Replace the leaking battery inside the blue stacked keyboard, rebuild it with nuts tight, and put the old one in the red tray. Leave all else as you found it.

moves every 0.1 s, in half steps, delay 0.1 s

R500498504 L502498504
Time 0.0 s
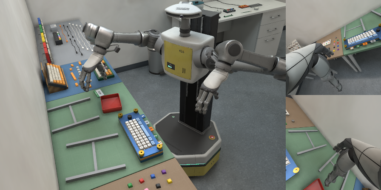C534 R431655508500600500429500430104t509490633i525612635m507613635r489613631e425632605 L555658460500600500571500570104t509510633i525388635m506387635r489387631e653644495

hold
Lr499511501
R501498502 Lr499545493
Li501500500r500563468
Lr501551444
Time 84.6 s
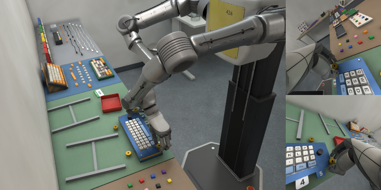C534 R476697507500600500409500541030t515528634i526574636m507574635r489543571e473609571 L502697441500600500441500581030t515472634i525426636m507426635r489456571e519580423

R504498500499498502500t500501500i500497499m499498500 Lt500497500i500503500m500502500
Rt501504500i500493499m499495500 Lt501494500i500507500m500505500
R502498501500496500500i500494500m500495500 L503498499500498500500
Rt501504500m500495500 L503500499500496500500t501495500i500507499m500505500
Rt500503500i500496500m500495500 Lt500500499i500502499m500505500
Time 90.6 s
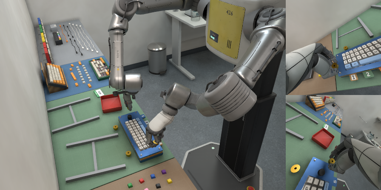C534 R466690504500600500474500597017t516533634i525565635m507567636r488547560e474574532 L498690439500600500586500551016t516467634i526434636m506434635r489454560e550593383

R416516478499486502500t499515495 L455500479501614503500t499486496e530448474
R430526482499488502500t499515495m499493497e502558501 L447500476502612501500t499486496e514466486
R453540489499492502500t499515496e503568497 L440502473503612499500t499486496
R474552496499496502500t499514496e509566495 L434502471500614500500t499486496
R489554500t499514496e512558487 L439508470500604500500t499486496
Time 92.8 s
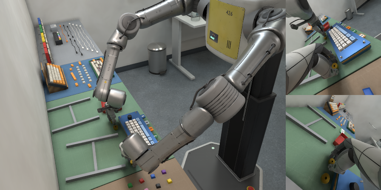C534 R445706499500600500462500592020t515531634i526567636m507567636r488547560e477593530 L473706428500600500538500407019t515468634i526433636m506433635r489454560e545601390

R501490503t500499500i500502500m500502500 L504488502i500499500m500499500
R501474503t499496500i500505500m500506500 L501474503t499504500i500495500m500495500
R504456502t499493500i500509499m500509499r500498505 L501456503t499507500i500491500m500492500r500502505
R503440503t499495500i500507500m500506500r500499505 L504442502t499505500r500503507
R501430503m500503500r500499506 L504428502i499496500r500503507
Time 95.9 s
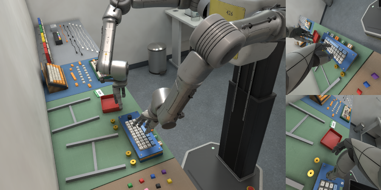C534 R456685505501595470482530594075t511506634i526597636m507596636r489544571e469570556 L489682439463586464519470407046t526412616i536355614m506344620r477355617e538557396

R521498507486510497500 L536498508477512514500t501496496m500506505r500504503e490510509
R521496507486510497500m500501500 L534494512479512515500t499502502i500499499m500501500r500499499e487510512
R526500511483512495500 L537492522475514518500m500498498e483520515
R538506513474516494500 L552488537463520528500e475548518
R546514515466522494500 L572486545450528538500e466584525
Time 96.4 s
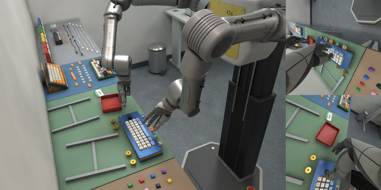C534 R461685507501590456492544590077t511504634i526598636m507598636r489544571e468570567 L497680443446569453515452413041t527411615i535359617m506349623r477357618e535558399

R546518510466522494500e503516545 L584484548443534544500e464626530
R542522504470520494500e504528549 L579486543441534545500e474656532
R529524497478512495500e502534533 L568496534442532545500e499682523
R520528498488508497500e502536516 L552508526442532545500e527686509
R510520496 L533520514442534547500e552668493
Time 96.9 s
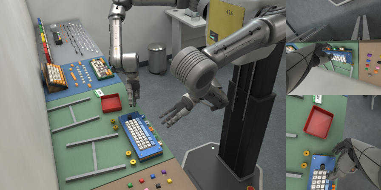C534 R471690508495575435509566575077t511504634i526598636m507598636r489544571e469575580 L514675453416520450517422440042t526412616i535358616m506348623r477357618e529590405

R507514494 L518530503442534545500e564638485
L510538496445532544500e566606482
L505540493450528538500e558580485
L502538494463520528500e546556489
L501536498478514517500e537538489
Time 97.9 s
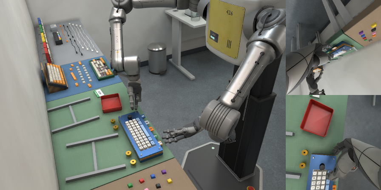C534 R472693507495574433510567574077t511504634i526598636m507598636r489544571e469577579 L518686455410458488543412481042t526412616i535358616m506348623r477357618e550630401

R502500501 L500498500
L496500498e503498493
R503502499503500499500 L491502496e510498487
R503504497504500500500 L484502491e517496479
R505506493504500500500 L477500488e521494476
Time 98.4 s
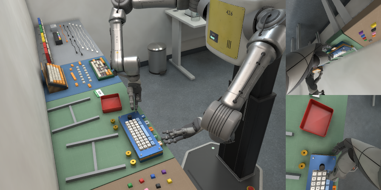C534 R472693507495575434511566574077t511504634i526598636m507598636r489544571e469578579 L516686455410459488543412481042t526412616i535358616m506348623r477357618e551630400

R504508495504500500500 L477498488e519492475
R504508495504500500500 L480492492e513490479
R502508496 L487484495e511490483
R501506498502500501500 L494480498i500502502e511490483
R502504501 L500478500i500504504e513492484
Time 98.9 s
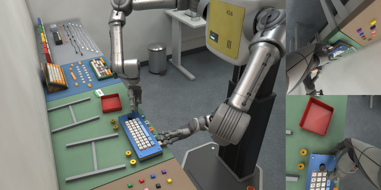C534 R472696506495577437511563577077t511504634i526598636m507598636r489544571e468579575 L511685452409459488542411481045t526412616i535354613m506348623r477357618e556629395

R504502502 L499478502i500506505e512494486
L500482500i499508507e514498486
L500488500i499509507e515500489
L502492501501500503500i499509507
Li499509508
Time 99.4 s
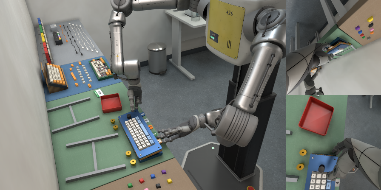C534 R472697506495577437511563577077t511504634i526598636m507598636r489544571e468580575 L511682452409460488542411481044t526412616i536355614m506348623r477357618e560628391

R502500501 Li498509507
Li498509507
Li498509507
R503498497 L499494502i498508506e504500495
R503498493 Le511504494
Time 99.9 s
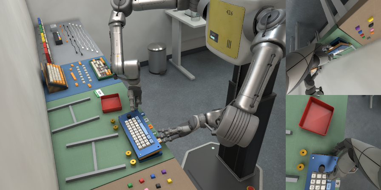C534 R472697506495577437511563577077t511504634i526598636m507598636r489544571e468580574 L511681452409459488542411481043t526412616i535357616m506348623r477357618e560628391

R504498491
R504498491
R503498493
R502498494
R504498495 L502496501
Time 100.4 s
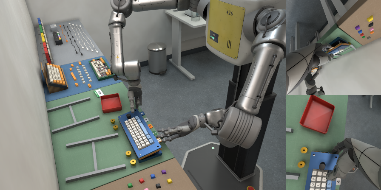C534 R473697503495577437511563577077t511504634i526598636m507598636r489544571e468581573 L511681452409459488542411481042t526412616i535358617m506348623r477357618e562629390

Li498507504
hold
R503496499
L501500503e507504499
L502506501i498506505e515510495
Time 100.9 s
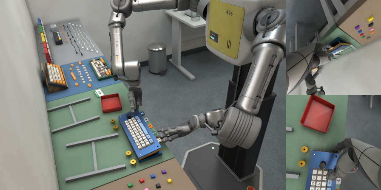C534 R473697502495577437511563577078t511504634i526598636m507598636r489544571e468581572 L511681452410459488543412481042t526412616i535359617m506348623r477357618e562629390

R504496502 L502508501e519512495
Rm500498500 L502510501e519512497
L502510501i499503502e519512497
L502512501i499502501e516512498
R502498501m500497499 L502512501i499500500e511510500
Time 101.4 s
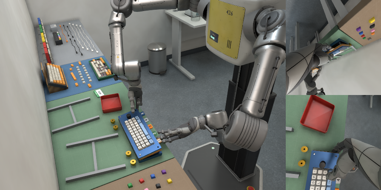C534 R473696502495577437510563577078t511504634i526598636m507599636r489544571e468580572 L511684452410459488543412481040t526412616i534363620m506348623r477357618e567632389

R502496501501498498500i499499500 L502514501i500498499
R500494500503496493500 L504510502i501496497
R499492497506492485500i500499500m500496499 L506506502i502496497
R499492497506484481500 L511502505
R501494498504478480500m500495500 L517500507
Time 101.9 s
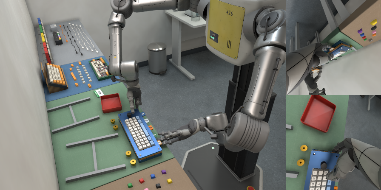C534 R473696502503579439512561579078t511504634i525597636m507599635r489544571e468582573 L512687453410459488543412481042t526412616i535359617m506348623r477357618e569635390

R503496499502472484500m500495500 L521496517499496502500
R503494497500468489500 L521494528498490504500
R507494499497466492500 L515494543494482508500e515560547
R509496499493464495500 L506494554494474510500e527580565
R509496499493462497500m499495499 L501494561495470513500e534590581
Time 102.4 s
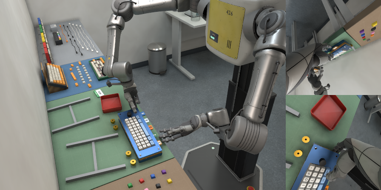C534 R475696501528577443497560580077t511504634i526597636m507598635r489544571e469586574 L515686459413455481548413487042t526412616i535358617m506348623r477357618e571642395

R509496499493462497500 L498492562495468513500e534586590
R508494501493462497500 L495494559493470512500e531578593
R510496502493464501500 L493494553494474510500e528564589
R512494503492476514500 L491494544496482509500e524546573
R514492503490490529500 L488492534498488506500e519532553
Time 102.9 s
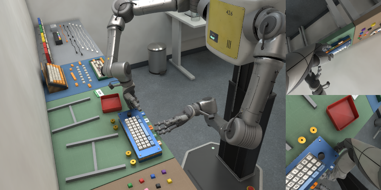C534 R477695502546573450472566570077t511504634i526598635m507597635r489544571e469588576 L514684473425445463558418506042t526412616i535358617m506348623r477357618e580663417

R516492504487500536500 L489496521e509516532
R516492504486502535500m500498500 L492496514
R510492502489500521500 L496498505
R506492500495500507500i499496500m500500501
R502490501496500498500
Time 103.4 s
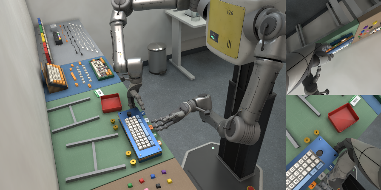C534 R479694503529576442456565562077t511504634i526600635m506595635r489544571e468580576 L512683477428443461558419508042t526412616i535358617m507348623r477357618e582667425

R501486503493500495500i500495500m500501500
R502484505490498494500i500495500m500502500 Lm499500501
R502482505488498493500i500494500
R502482505488498493500
R500480504488500493500i500494501m500501500
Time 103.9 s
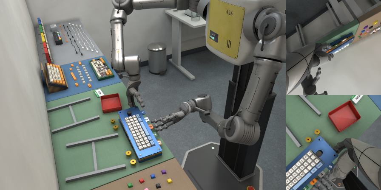C534 R479691503534569436459572557077t511504634i525599635m507597635r489544571e469580583 L511683477427444461558419508043t526412616i535358617m506347623r477357618e582667425

R501480503490500494500e505498524
R500480500492500494500e504494521
R500482500493498497500e505500519 Lm500500499
R502484501494498498500 L503498499
R504486500496500498500
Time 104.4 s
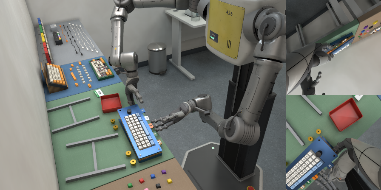C534 R479687504538562431463578550077t511504634i525598635m507597635r489544571e471580590 L511683477427443461558419508042t526412616i535358617m506348623r477357618e582667425

hold
R503494499i500494500
hold
hold
hold
Ri500496500
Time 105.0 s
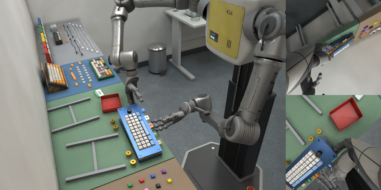C534 R479686504538561430464579549077t511504634i526597635m507597635r489544571e471580592 L511683477427444461558419508042t526412616i535358617m506348623r477357618e582667425

hold
L503498497
hold
L503500497
Ri500497501
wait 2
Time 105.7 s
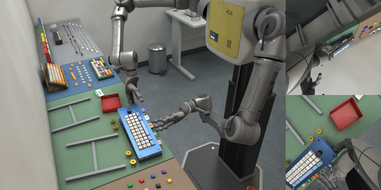C534 R479686504538561430464579549077t511504634i526598636m507597635r489544571e471580592 L512683477427443461558419508042t526412616i535358617m506348623r477357618e582667425

hold
L499498497
Ri500495500 L492498492500502500500
L481498488
Ri500495500 L472500484500502500500
L462498482500502500500
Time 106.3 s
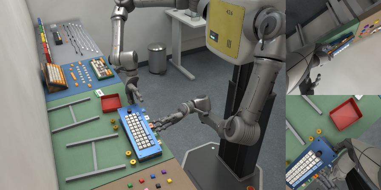C534 R479686504538561430464579549077t511504634i526598636m507597635r489544571e471580592 L509683475427444461558419508042t526412616i535358617m506348623r477357618e581666424

L456498480
L453498478500502500500
Ri499495500 L448498479
L450498479
L457500482e473486493
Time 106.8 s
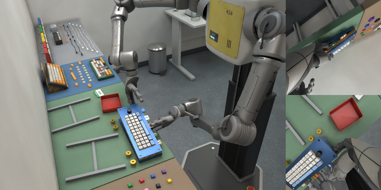C534 R479686504538561430464579549077t511504634i525597635m507597635r489544571e471580592 L496683470427443462559419507042t526412616i535358617m506347623r477357618e576663421

Ri500496500 L469498485
L480498490
L492498494
hold
Ri500497500
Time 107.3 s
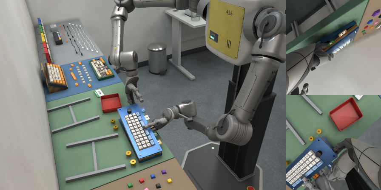C534 R479686504538561430463579549077t511504634i525597635m507597635r489544571e471580592 L489684468427444462559419507043t526412616i535358617m506348623r477357618e572661421

hold
Lm500504503r500502502
L502496501m500511508r501508506
L502496501498500499500m500512508r501508505
L501496503496500498500i499502501m500501501r500499499
L501496503494500498500t500498498i499507505m500503502r500501500
L501496503t501496497i498511507m500510505r501507504
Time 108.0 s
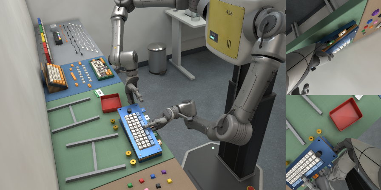C534 R479686504538561430463579549077t511504634i525597635m507597635r489544571e471580592 L489684468426444463558419508039t526412616i535358617m506355628r478361621e572661421

Ri501497501 L501496503496500498500t501496496i498511507m500515508r501512507
Ri501498501 L501494503497500497500t501495496i499509506m500512506r501508505
L499492502498500495500t501496496i498513507m500515507r502513507
L499490502t501494495i499511506m500512505r502510505
Ri500501500 L499488502499500497500t501494495i499509505m501509504r501507503
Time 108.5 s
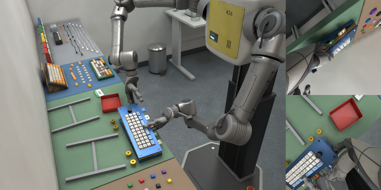C534 R479686504538561430463579549076t511504634i526595636m507597635r489544571e471580592 L489684469424446465554417511033t526413617i534365622m505362632r478369625e571661421

Ri499502500 L497488503499500497500t500498498i499504502m501497498r500498499
Ri499503500 L497488503499500497500t501497498i499504502m501496498
Ri500502499 L499486502497500497500i499505503m501497498r501499499
L499484502497500497500t501497498i499507504
L499484502497498497500i498509506m500501501
